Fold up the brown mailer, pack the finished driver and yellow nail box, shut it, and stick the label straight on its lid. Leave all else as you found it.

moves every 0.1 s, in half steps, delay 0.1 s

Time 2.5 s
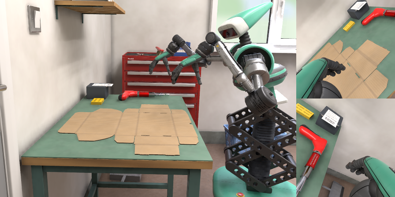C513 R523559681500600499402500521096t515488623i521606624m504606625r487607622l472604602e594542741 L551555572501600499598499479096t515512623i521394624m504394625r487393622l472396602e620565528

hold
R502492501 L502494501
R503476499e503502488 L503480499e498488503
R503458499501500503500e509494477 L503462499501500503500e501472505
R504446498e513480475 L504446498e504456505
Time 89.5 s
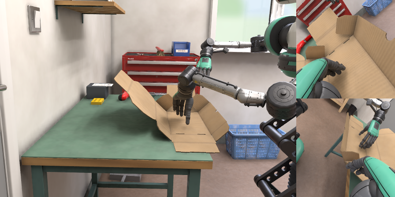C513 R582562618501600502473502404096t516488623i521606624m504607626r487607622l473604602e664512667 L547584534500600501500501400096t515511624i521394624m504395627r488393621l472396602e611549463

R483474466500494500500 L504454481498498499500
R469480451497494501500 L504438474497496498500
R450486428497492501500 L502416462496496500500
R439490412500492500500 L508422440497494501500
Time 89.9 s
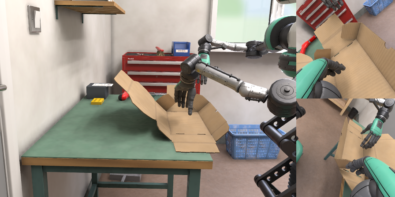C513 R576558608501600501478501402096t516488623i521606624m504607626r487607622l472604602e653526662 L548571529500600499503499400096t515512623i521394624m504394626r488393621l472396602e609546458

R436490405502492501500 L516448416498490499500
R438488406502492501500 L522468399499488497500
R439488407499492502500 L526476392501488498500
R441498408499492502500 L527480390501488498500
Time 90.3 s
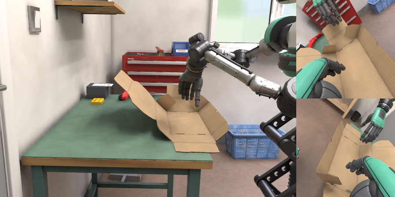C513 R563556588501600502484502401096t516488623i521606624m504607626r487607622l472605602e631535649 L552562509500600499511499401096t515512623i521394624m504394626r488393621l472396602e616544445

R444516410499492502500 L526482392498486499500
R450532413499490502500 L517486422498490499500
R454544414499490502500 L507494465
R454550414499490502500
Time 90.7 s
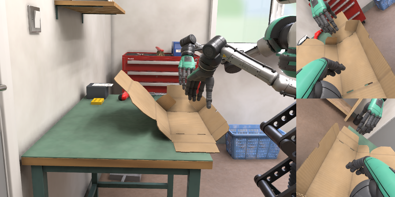C513 R552561570501600502491502400096t516488623i521606624m504607626r487607622l472605602e618538634 L555559494500600498517499401096t515512623i521394624m504394626r488393621l472396602e625541435

R455552416499490502500
R468538441499492502500
R486518473
hold
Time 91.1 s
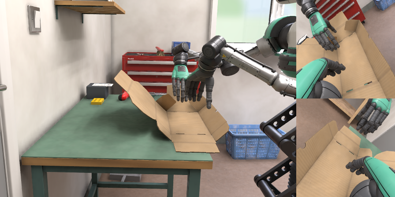C513 R545568557501600502497502400096t516488623i521606624m504607626r487607622l472605602e611539623 L555560494500600498517498401096t515512623i521394624m504394626r488393621l472396602e624541435

hold
hold
hold
hold
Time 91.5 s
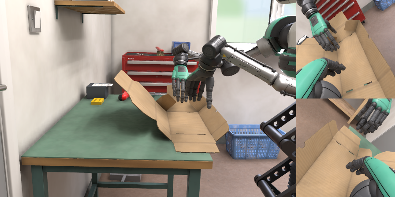C513 R546569557501600502496502400096t516488623i521606624m504607626r487607622l472605602e611539623 L555560494500600498517498401096t515512623i521394624m504394626r488393621l472396602e624541435

R500500500
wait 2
Lt517491502i501493497m500497499
Lt548461497i502480490m500485497r499492498l499498499
Lt559431479i504471482m500473492r498484494l495493496
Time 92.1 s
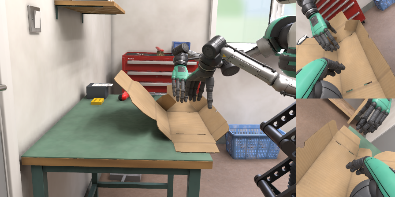C513 R545569557500600502496502400096t516488623i521606624m504607626r487607622l472605602e611539623 L555560494500600498517498401096t536501625i522388621m504389625r488391621l472395602e624541435

Lt537412459i505469476m501465484r496474487l492490492
Lt495420454m501471482r496472481l490485485
Lt478449470i502492491m500482486l493489489
Lt482479487i500497497m500491491r499491491
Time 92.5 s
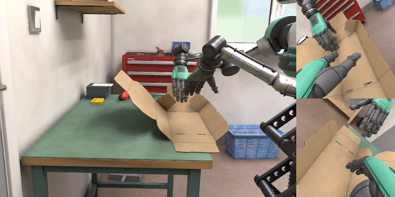C513 R546569557500600502496502400096t516488623i521606624m504607626r487607622l472605602e611539623 L555560494500600498517498401034t565403578i527358599m504351606r483359602l462382591e624541435

Lt491493496i500499498m500496496r499495494l498496495
Lt496498500r499497496
Lr500499498
Lt499500500
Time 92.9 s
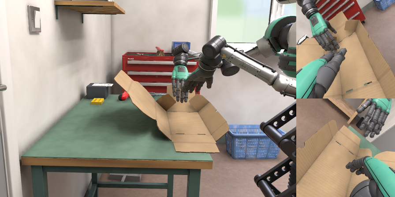C513 R546569557500600502496502400096t516488623i521606624m504607626r487607622l472605602e611539623 L555560494500600498517498401030t556396575i527357597m504347602r482355597l461380589e624541435

Lt501500500
Lt500500499
hold
hold
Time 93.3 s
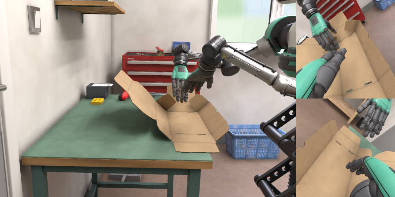C513 R546569557500600502496502400096t516488623i521606624m504607626r487607622l472605602e611539623 L555560494500600498517498401030t556396574i527357597m504347602r483355597l461380589e624541435

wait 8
Ll499497497
hold
hold
Ll500498497
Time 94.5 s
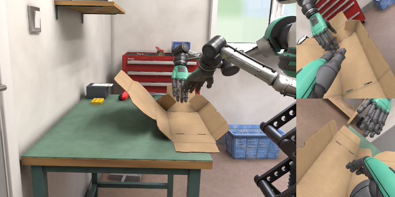C513 R546569557500600502496502400096t516488623i521606624m504607626r487607622l472605602e611539623 L555560494500600498517498401030t556396574i527357597m504347602r483355597l460378586e624541435

Ll500499498
Ll500500499
hold
Ll500500501
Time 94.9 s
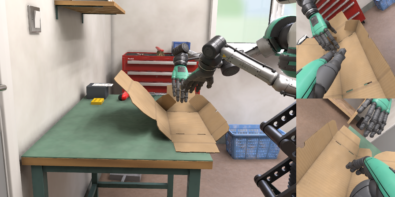C513 R546569557500600502496502400096t516488623i521606624m504607626r487607622l472605602e611539623 L555560494500600498517498401030t556396574i527357597m504347602r483355597l460377585e624541435

hold
hold
hold
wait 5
R502542485497500501500 L502522462504490498500e529496475
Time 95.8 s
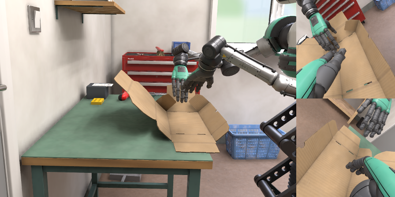C513 R546569557500600502496502400096t516488623i521606624m504607626r487607622l472605602e611539623 L555560494500600498517498401030t556396574i527357597m504347602r483355597l460377585e624541435

R503584469 L502544424509480496500
R506602464497500501500 L501556402511476497500
R505586468496500502500 L500554404511476497500
R503566483 L500554407509474496500
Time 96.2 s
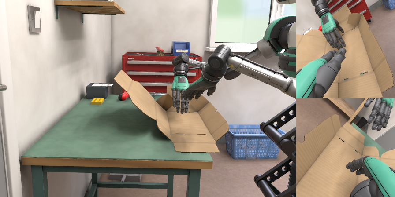C513 R546584551500600500496500400096t516488623i521606624m504607626r487607622l472605602e614546619 L555568479502600504530503405030t556396574i527357597m504347602r483355597l460377585e636540427

R501544494 L502554408509474496500
R499520502 L502556408509476496500
Rm499500500 L494556413509478496500
R502514501m499499500 L458550446506484494500
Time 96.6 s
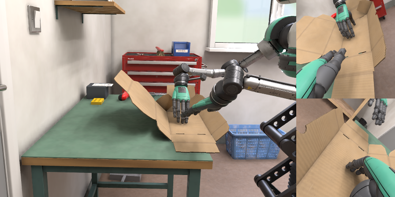C513 R546591550499600497496497400096t515488623i521606624m505607625r487607622l472605602e615547618 L556580460503599512546509412030t556396574i527357597m504347602r483355597l460377585e645541425

L420544485504492493500
Rm499500501 L398538511502498492500
L396538517502498492500
R501512503t500501500 L402534523502498492500
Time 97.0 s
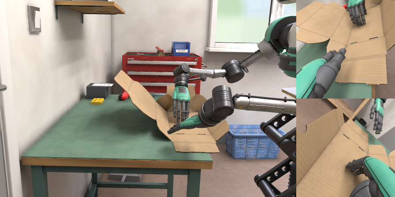C513 R546591550499600497496497400096t515487622i521606624m505606624r487607622l472605602e615548618 L541589457508598517552510415030t556396574i527357597m504347602r483355597l460377585e626543436

Rm498500501 L410530532501500494500
Rt500502500 L428516557
Rm498500502 L448506574
L472500553
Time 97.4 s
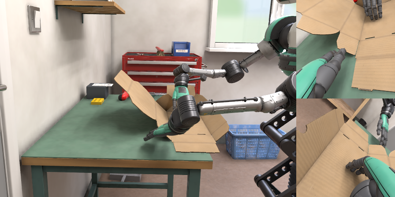C513 R546591550499600497497497400096t515487622i521606624m505607625r487607622l472605602e615548618 L525594465512597519553510416030t556396574i527357597m504347602r483355597l460377585e608539450

Rt500503501 L488498521
Rt500503501
Rt500505501m497499501
Rt500504501
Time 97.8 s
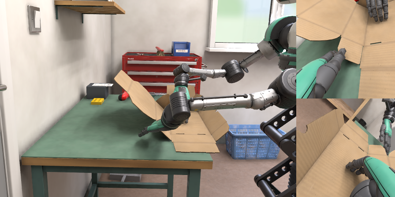C513 R546590550499600497497496400096t515489623i521606624m505606626r487607622l472605602e615548618 L523594470511598518553510416030t556396574i527357597m504347602r483355597l460377585e608539451

hold
L497502501
hold
R499514502504502498500
L497502501
Rt501503500
hold
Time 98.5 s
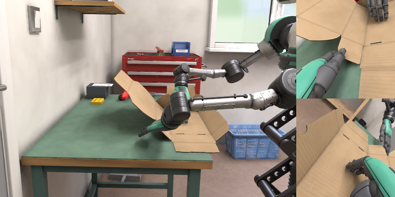C513 R546590550499600497496497400096t515489623i521606624m504607626r487607622l472605602e615548618 L523594470511598518553510416030t556396574i527357597m504347602r483355597l460377585e608539451

Rm498499500
R500514500t501503501
hold
Rm498498501
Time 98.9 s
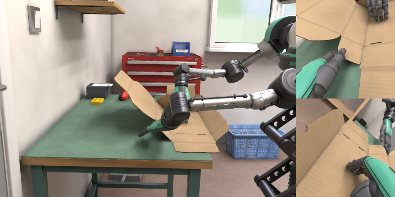C513 R546591550499600497497497400096t515489622i521606624m504607625r487607622l472605602e615548618 L522594470511598518553510416030t556396574i527357597m504347602r483355597l460377585e608539451

Rt502504501
hold
hold
hold
hold
hold
Rm497498502
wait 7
Rm498498500
hold
hold
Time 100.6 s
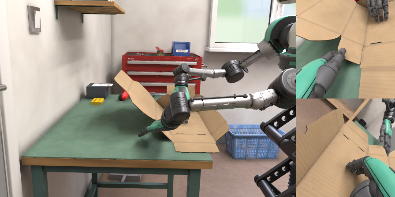C513 R546590550499600497497497400096t515490622i521606624m504606625r487607622l472605602e615548618 L522594470511598518553510416030t556396574i527357597m504347602r483355597l460377585e608539451

hold
hold
L533508499501498498500
R499512502501502498500 L568510499500496500500
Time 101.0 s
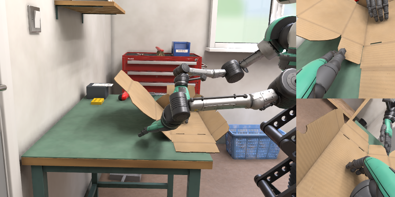C513 R546591550499600497497497400096t516490622i521606624m504606625r487607622l472605602e615547618 L524595470511598518553510416030t556396574i527357597m504347602r483355597l460377585e610541450

L587502499498498503500
R501512503 L582486507495498509500
Rm498499501 L571468522492498514500e594508438
L562458540490498517500i502500501
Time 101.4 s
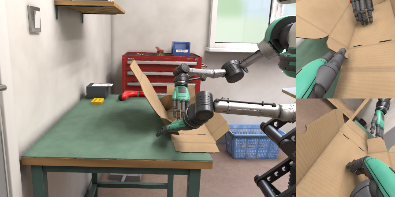C513 R546591550499600497496497400096t516490622i521606624m504606625r487607622l472605602e615547618 L541592472505599514555509417030t556396574i526357597m504347602r483355597l460377585e632548436

L550460561490494517500
L539474575490488513500
Rt501503501 L525486585492480505500i502499499
Rm499499501 L513498590494474499500i502499499
